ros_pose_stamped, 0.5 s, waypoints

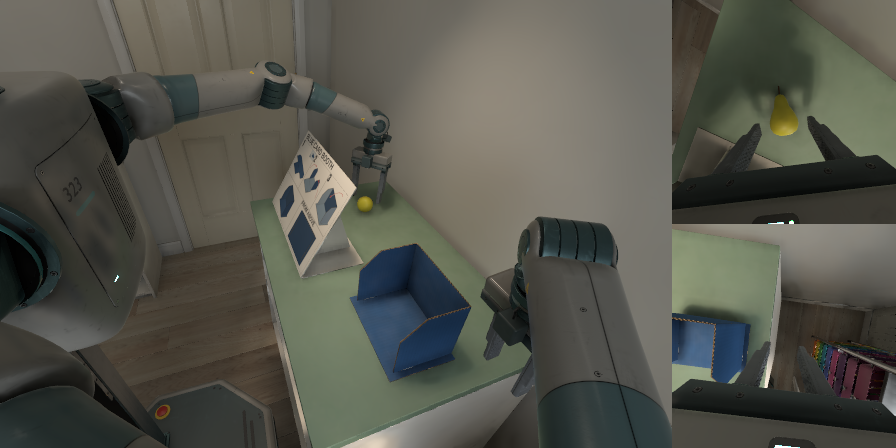R 664 -267 964, 14 0 -99, 2 -100 0, 50. L 727 446 862, -6 -5 -100, 66 -75 0, 86. Base. Camera 317 -427 1432, 26 76 -59, 95 -30 2
right_pose: {position: {x: 0.6642, y: -0.2671, z: 0.9642}, orientation: {x: -0.997, y: -0.010, z: -0.070, w: 0.001}}
right_gripper: {position: 0.0504}
left_pose: {position: {x: 0.7272, y: 0.4463, z: 0.8623}, orientation: {x: 0.936, y: 0.351, z: -0.036, w: 0.012}}
left_gripper: {position: 0.0858}
base: {forward: 0.0000, left: 0.0000, turn_left: 0.000}

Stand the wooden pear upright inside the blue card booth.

left_pose: {position: {x: 0.7256, y: 0.4454, z: 0.8226}, orientation: {x: 0.933, y: 0.359, z: -0.032, w: 0.012}}
base: {forward: 0.0001, left: 0.0000, turn_left: 0.000}
